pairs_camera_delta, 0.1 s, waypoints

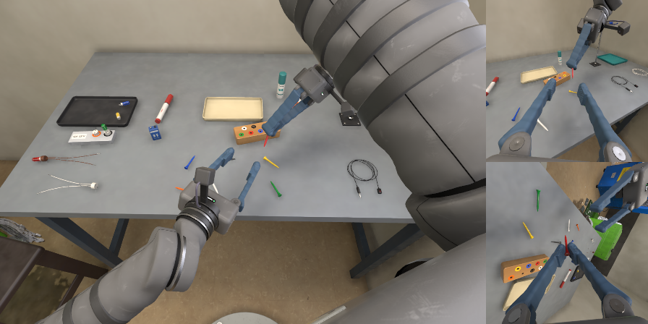R 66 -81 618, -68 63 37, -46 2 -89, 4. L -5 3 549, 41 -56 72, 87 48 -13, 48. Camera 588, 0 -61 -80

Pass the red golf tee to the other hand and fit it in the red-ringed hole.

R: position x=-20 y=-26 z=+32 rotation rx=+18.7 ry=-6.5 rz=-13.1 grip=-4 | L: position x=-1 y=+0 z=-1 rotation rx=+0.0 ry=-0.1 rz=+0.0 grip=+21
